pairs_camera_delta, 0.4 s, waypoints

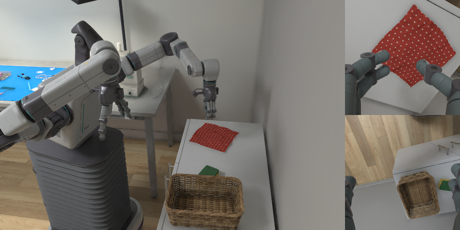R -192 28 1030, 3 86 51, 37 -48 80, 126, tips 0 -75 146, 12 74 147, -12 74 147. L 173 -7 1500, 2 86 51, -18 -49 85, 36, tips 0 27 145, 12 -25 147, -12 -25 147. Camera 926, -3 -86 -51

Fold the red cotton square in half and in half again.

R: position x=+0 y=+1 z=+0 | L: position x=-1 y=+61 z=+8 rotation rx=+1.0 ry=+28.2 rz=+16.2 thumb thumb_x=+0 thumb_y=+0 thumb_z=+0 index index_x=+0 index_y=-1 index_z=+0 middle middle_x=+0 middle_y=-1 middle_z=+0
